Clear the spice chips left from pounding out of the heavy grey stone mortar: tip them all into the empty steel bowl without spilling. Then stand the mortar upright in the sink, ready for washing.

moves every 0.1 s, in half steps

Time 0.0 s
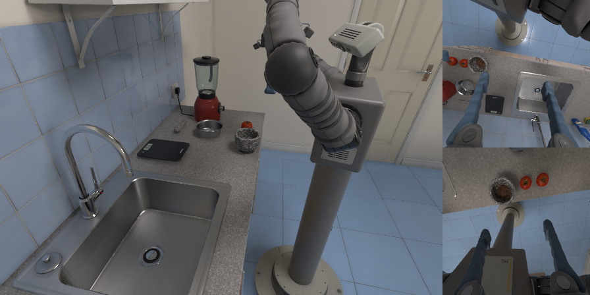C531 R561584523500600500520500598124e589551595 L543562451500600500480500402124e535529375

L500500500500500500491
R503496505500502500500 L501506506
R506492517500508500500e528484510 L501514515500498500482
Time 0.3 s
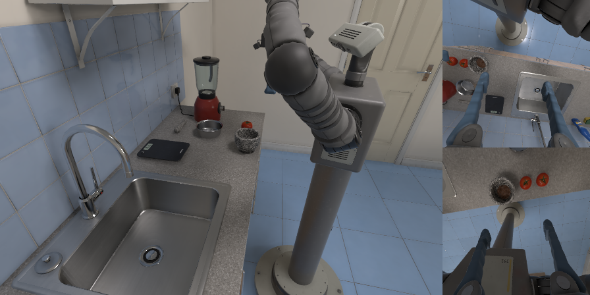C531 R561584524500600500520500598124e590551595 L543562452500600500480500402124e535529375

R518480538500518500500e553476524 L504532534502492499500
R528466562500528500500e579472536 L505552558504486500484
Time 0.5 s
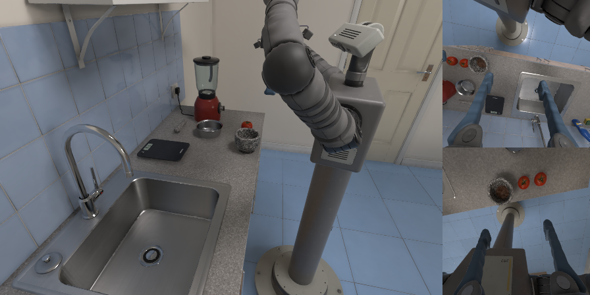C531 R562583526500600500524500597124e593549597 L543564454500600500482500402106e534529376

R537454584500538500500e601472542 L507574580506478499500
R543446597500544500500e620464541 L509592596508472498491
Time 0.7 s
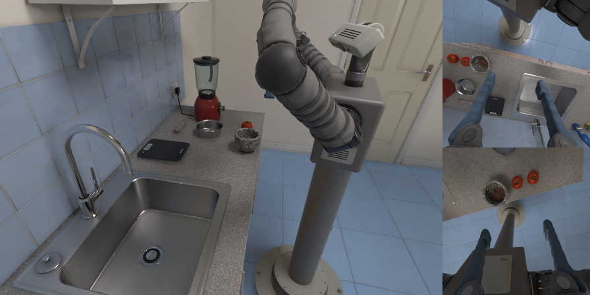C531 R565579532500600500533500594124e601546600 L543570460500600502487501401097e530530380

R542446595500544500500e625464532 L512604606511464499500
R540452585500540500500e617464523 L512610611513456500491
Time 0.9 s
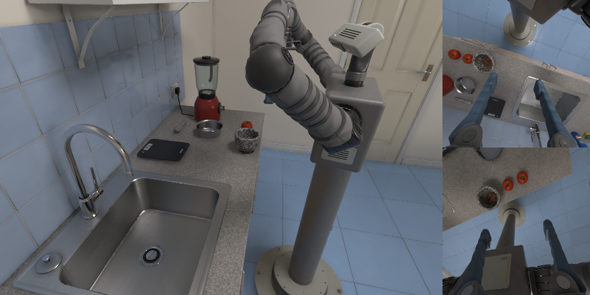C531 R568574541499600500546501589124e612543604 L544578469500600504497503400088e525532387

R530464568500530500500e591472511 L511612609516448501500
R522474547500522500500 L511612605519442502491
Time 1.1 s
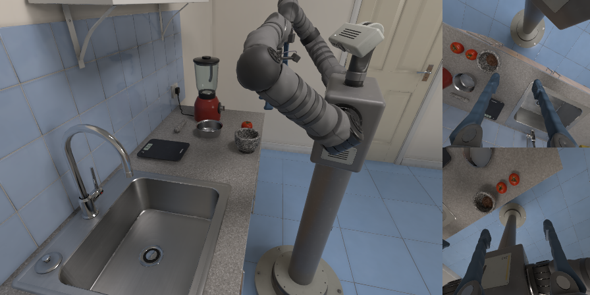C531 R571571547499600499555501584124e621541605 L545588478499600507511507401079e521534394

R514484527 L509608596520440503500
R506492512502506499500 L507604588521438505491
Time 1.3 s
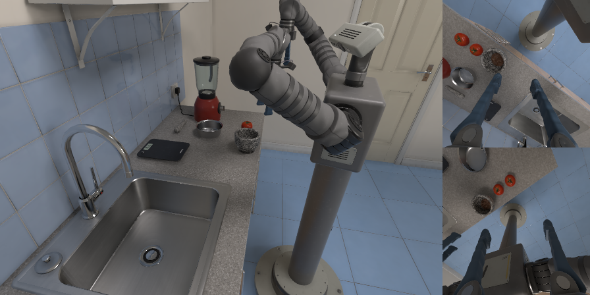C531 R573569550499600499558501581124e624540606 L546597486496599511528512405070e518536401

L506600580520438508500
L505596574518438509491
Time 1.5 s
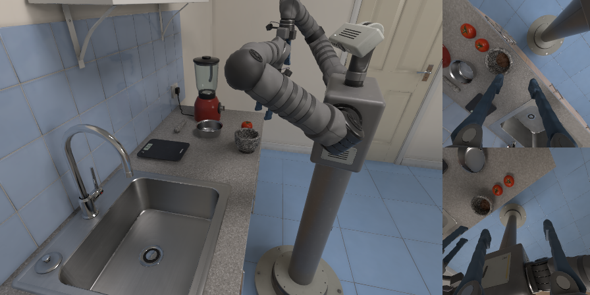C531 R573569551500600500559501581124e625540606 L546606493492598515544517412061e515538408

L504596565516438510500
L503596559515438512500
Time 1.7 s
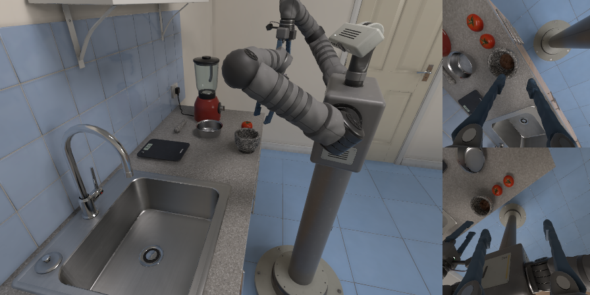C531 R573569551500600500559500581124e625540605 L547614499486598517559522422052e514539417

L502596548515442512500
L501594540513448511500
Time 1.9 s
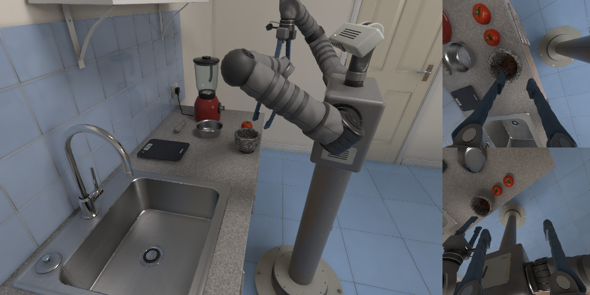C531 R573569551500600500559500581124e625540605 L547622504479596518571527435052e513541426

L500582527509462509500
L499564516
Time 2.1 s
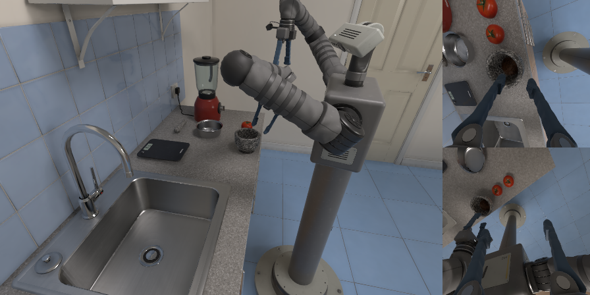C531 R573569551500600500559500581124e625540605 L547628506475595518577530443052e513543433

L499540507504490503500
hold
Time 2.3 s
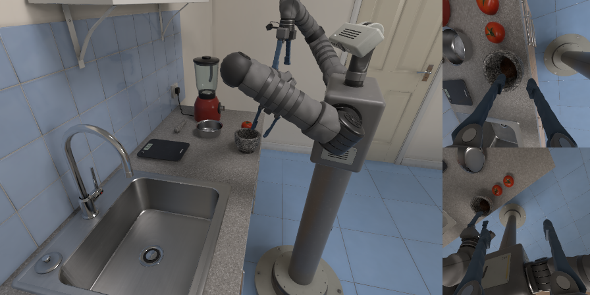C531 R573569551500600500559500581124e625540605 L547634507473595517580532449052e513545437

hold
hold
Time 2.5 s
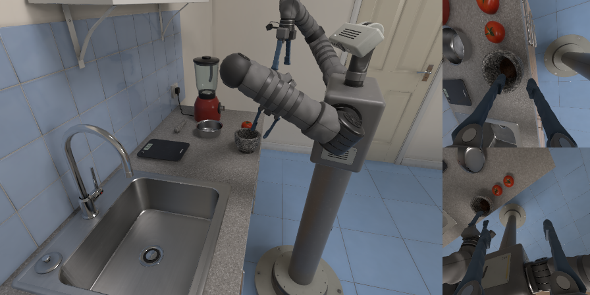C531 R573569551500600500559500581124e625540605 L547635507473595518580533449052e512545437

L500502500
L500510500
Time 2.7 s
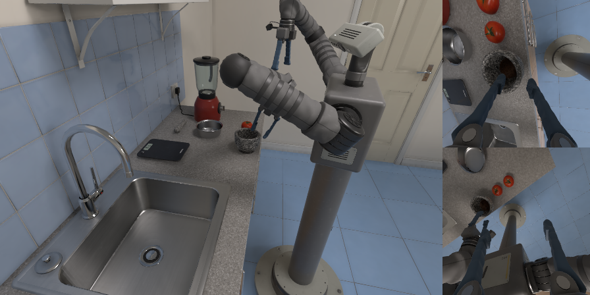C531 R573569551500600500559500581124e625540605 L547635507473594518580533449052e512545437

L500522500
L500540500
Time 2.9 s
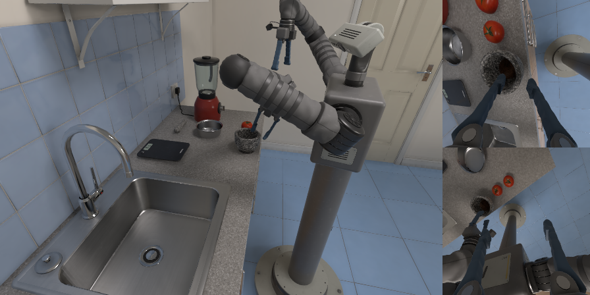C531 R573569551500600500559500581124e625540605 L547637507472594518580533449052e512546437

L498556501
L496566500
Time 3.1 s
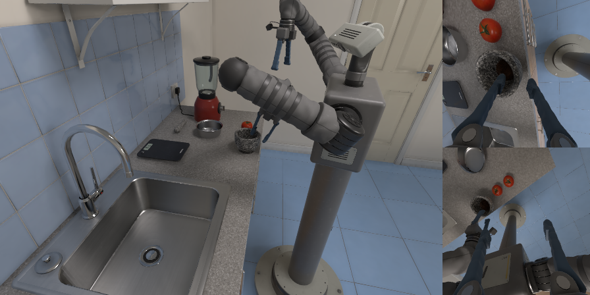C531 R573569551500600500559500581124e625540605 L547642507473595518580533449052e511549439

L495568503
L493562504
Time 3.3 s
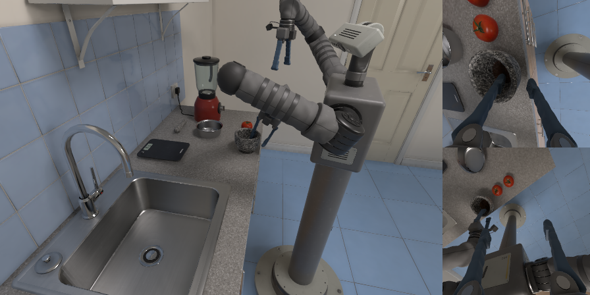C531 R573569551500600500559500581124e625540605 L546648508473595518580533449052e510552441

L493552504
L493538504
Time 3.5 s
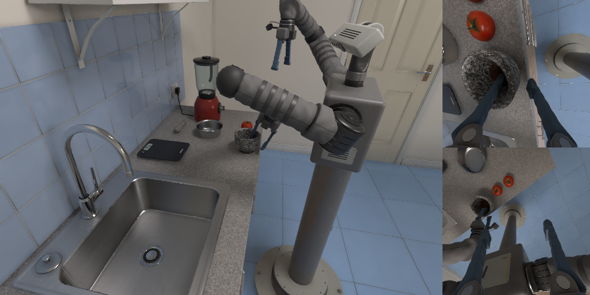C531 R573569551500600500559500581124e625540605 L546652508473595518580533449052e510555443

L495526503
hold
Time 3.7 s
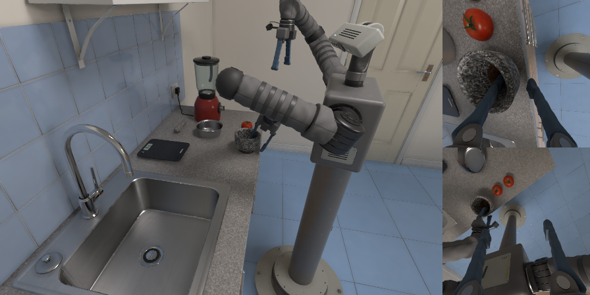C531 R573569551500600500559500581124e625540605 L545654508472595518580533449052e509557443

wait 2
L500500500500500500460
L500500500500500500460
L500500500500500500460
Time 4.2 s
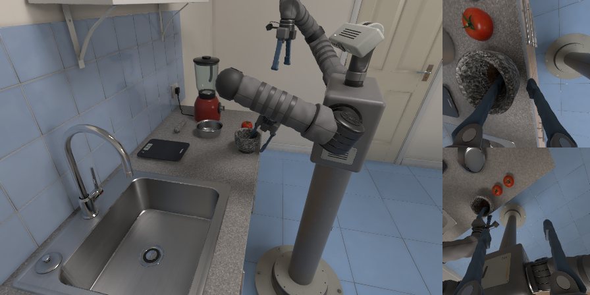C531 R573569551500600500559500581124e625540605 L545655508473594518580533449052e509557443

hold
hold
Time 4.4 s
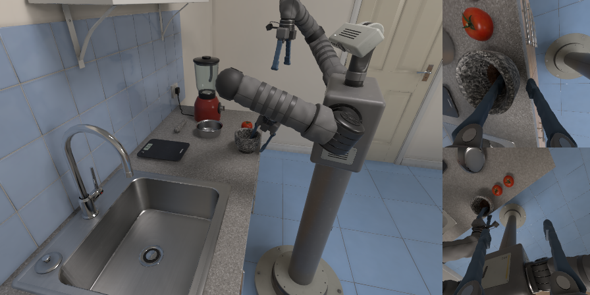C531 R573569551500600500559500581124e625540605 L545655508472594518580533449041e509557443

L500500500500500500460
hold
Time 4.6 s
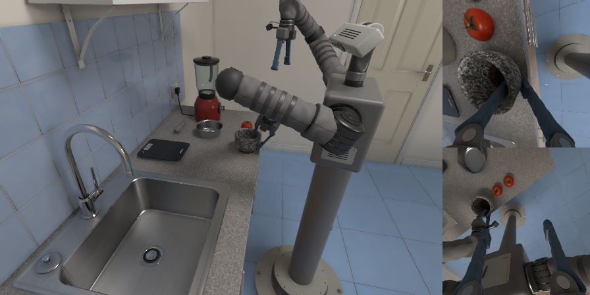C531 R573569551500600500559500581124e625540605 L545654509472594518580533449014e509557443

hold
hold
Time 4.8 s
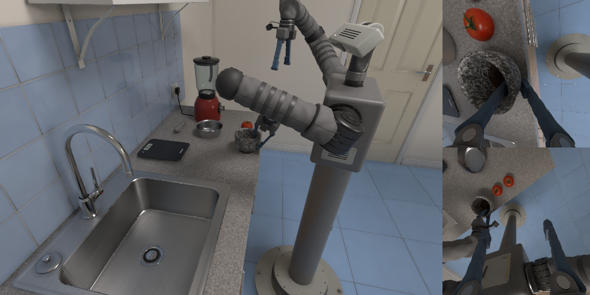C531 R573569551500600500559500581124e625540605 L545654509472594518580533449014e509557443

hold
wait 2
L504492498
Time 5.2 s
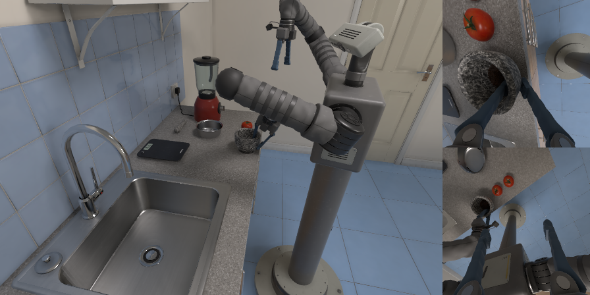C531 R573569551500600500559500581124e625540605 L545654509472594518579533449014e509557443

L504480498
L499450503
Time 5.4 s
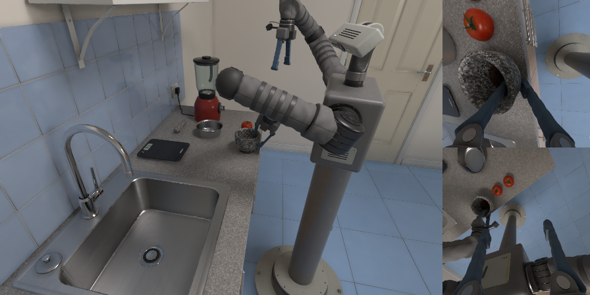C531 R573569551500600500559500581124e625540605 L545654508472594518580533449014e509557443

L493422508499498498500
L484406517496488493500
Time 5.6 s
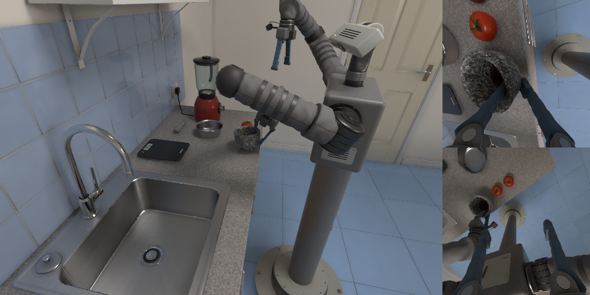C531 R573569551500600500559500581124e625540605 L544647509475596515581529449014e509555441

L479392524494478488500
L475404526491472482500
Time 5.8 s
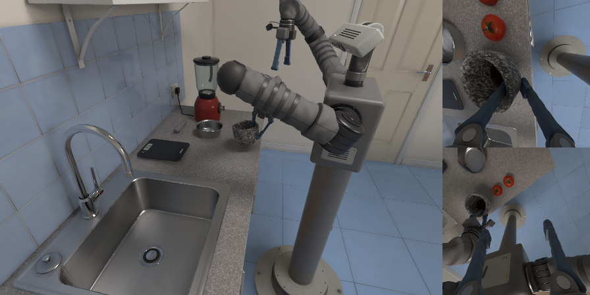C531 R573569551500600500559500581124e625540605 L543639511480597510586523454014e510551439

L474420529492470480500
L474438529493468479500
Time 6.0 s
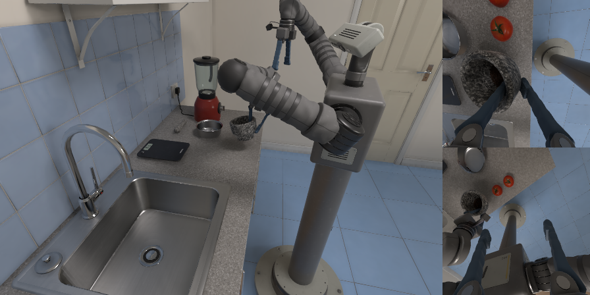C531 R573569551500600500559500581124e625540605 L541634513487599505591514462014e511550438

L474446532493468477500
L472454533494468476500
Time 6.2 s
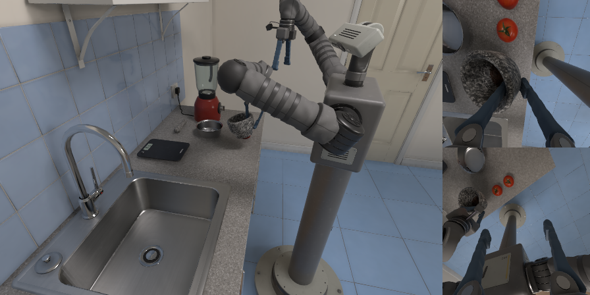C531 R573569551500600500559500581124e625540605 L538630515495600501595505470014e511550438

L470458534494468476500
L466464535496468475500
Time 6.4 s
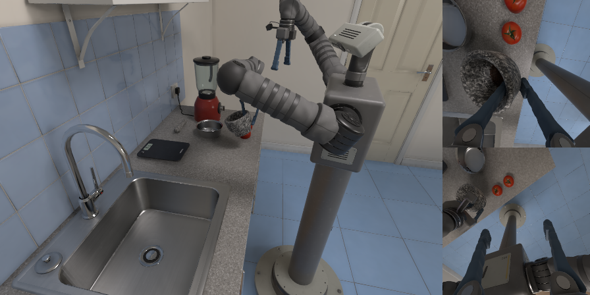C531 R573569551500600500559500581124e625540605 L536627518504600499598496480013e510551439

L466466538496468475500
L464470539498468474500
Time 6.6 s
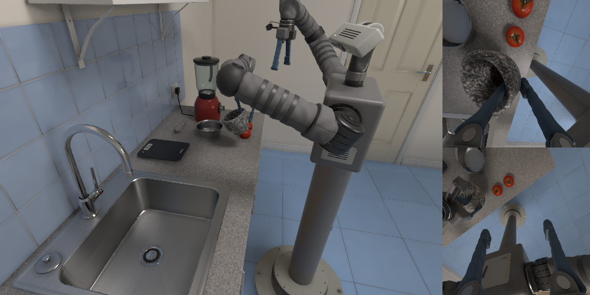C531 R573569551500600500559500581124e625540605 L533625522513599498599487489013e510553440

L463472542501468475500
L461474543501468475500
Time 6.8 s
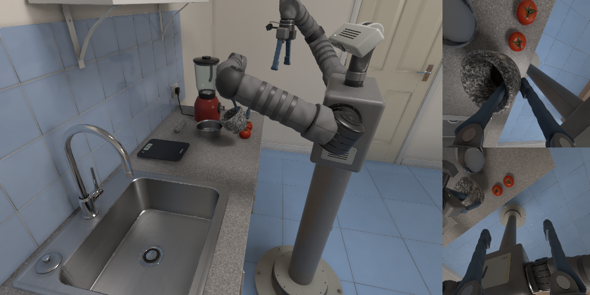C531 R573569551500600500559500581124e625540605 L530623525522598499598478498013e509556442

L460476545502468474500
L459478546502468474500
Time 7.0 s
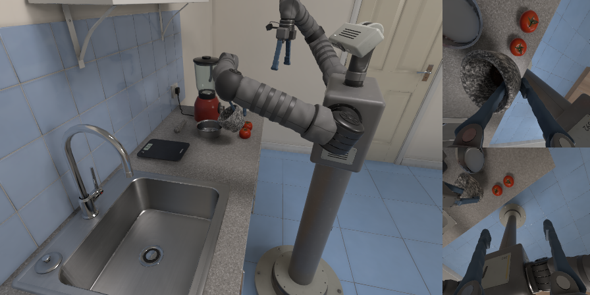C531 R573569551500600500559500581124e625540605 L527622529531595502595469508013e509558443

L457480547504468473500
L456480550506468472500
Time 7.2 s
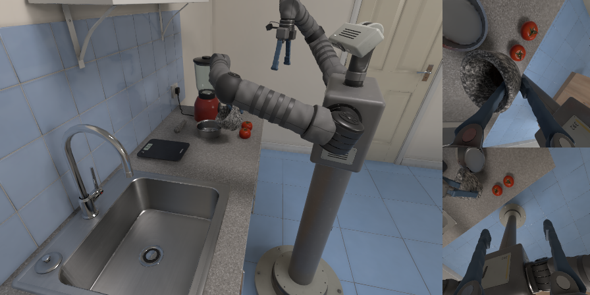C531 R573569551500600500559500581124e625540605 L523621533539592506591461516013e508562445

L454482551507468474500
L452484552509468473500
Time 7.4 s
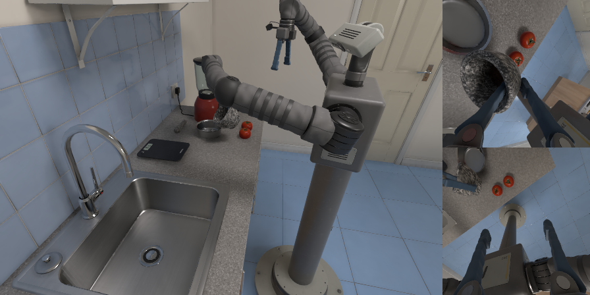C531 R573569551500600500559500581124e625540605 L519620537546588512585452523013e508565447

L452486552509468473500
L452486554511468474500
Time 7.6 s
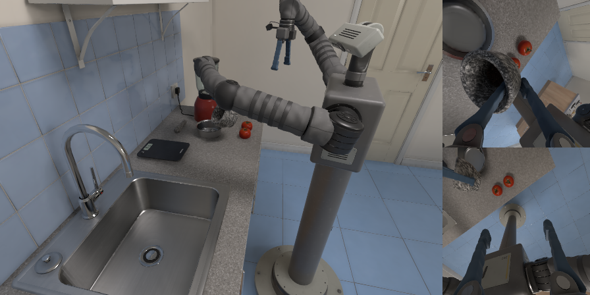C531 R573569551500600500559500581124e625540605 L515619542552583519578444529013e508569450

L450486555511468474500
L450488555514468475500
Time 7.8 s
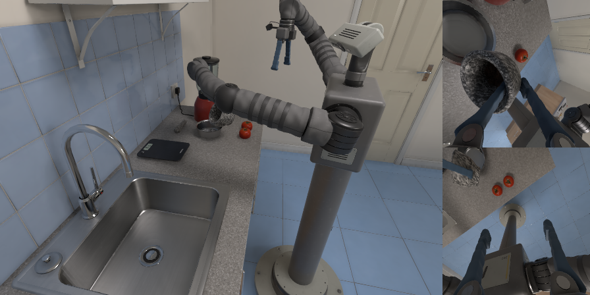C531 R573569551500600500559500581124e625540605 L511619547557578527570437534013e508573452

L448488556516468474500
L446490557516468474500
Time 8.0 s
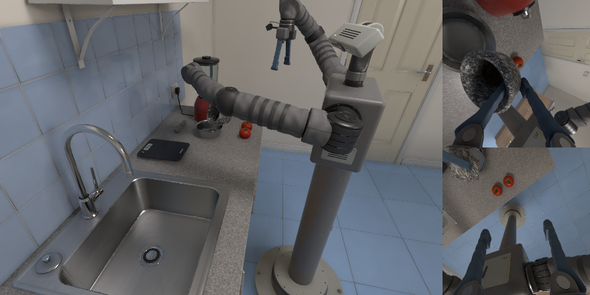C531 R573569551500600500559500581124e625540605 L506619552560571537561430537013e509576455

L447490559518470473500
L449492558518470475500
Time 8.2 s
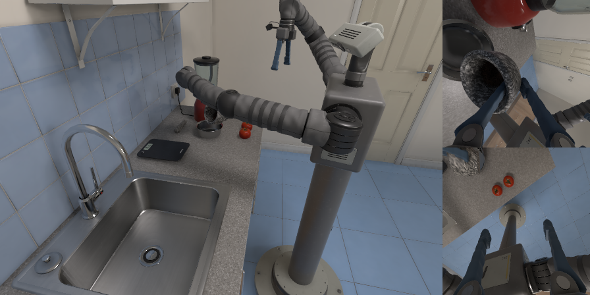C531 R573569551500600500559500581124e625540605 L502618557562564545551423538013e510580459

L453492553519472479500
L461492543514478484500
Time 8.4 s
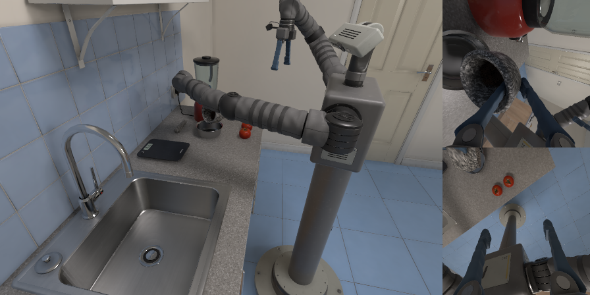C531 R573569551500600500559500581124e625540605 L498619561562557554543418538013e512584462

L473492530510484488500
hold
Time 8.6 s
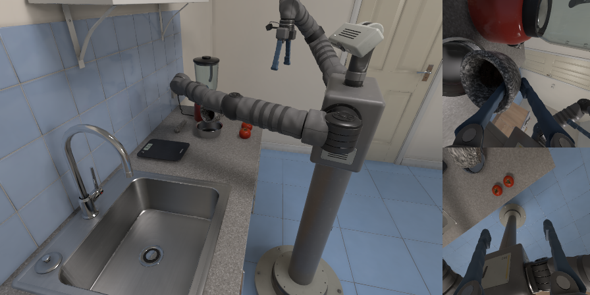C531 R573569551500600500559500581124e625540605 L495618564561554558539416537013e514585466

L497492506
hold
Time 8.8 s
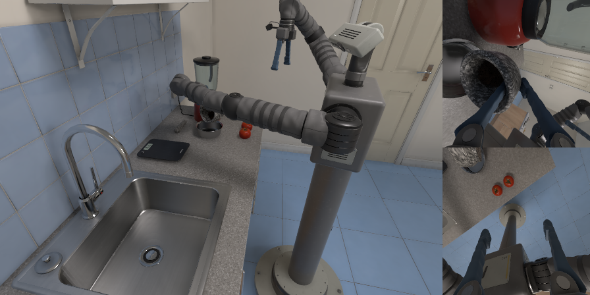C531 R573569551500600500559500581124e625540605 L495618564561553559538415537013e515586467

hold
hold
